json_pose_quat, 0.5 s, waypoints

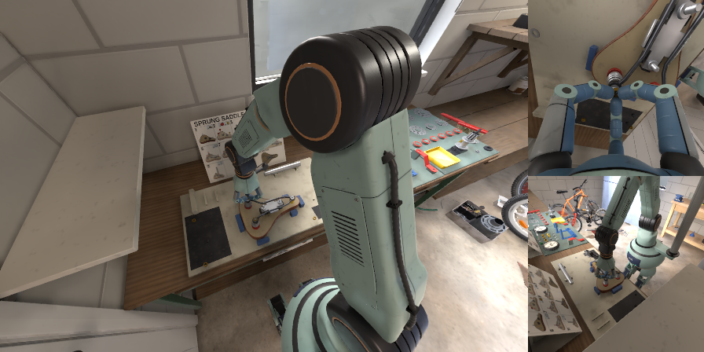R 412 104 119, -1 0 -100, -99 16 1, 7, tips 0 -12 133, 10 6 133, -10 6 133. Base. Head -22 51. Camera 43 182 709, 59 -23 -77, -37 -93 0
{"arm": {"position": [0.412, 0.104, 0.119], "rotation": [0.001, 0.648, -0.762, -0.003], "gripper": 0.007, "thumb": [0.000, -0.012, 0.133], "index": [0.010, 0.006, 0.133], "middle": [-0.010, 0.006, 0.133]}, "base": [0.000, 0.000, 0.000], "head": [-0.376, 0.886]}

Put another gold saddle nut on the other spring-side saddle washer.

{"arm": {"position": [0.412, 0.105, 0.124], "rotation": [0.001, 0.651, -0.759, -0.003], "gripper": 0.000, "thumb": [0.000, -0.009, 0.131], "index": [0.006, 0.004, 0.130], "middle": [-0.007, 0.004, 0.131]}, "head": [-0.375, 0.886]}
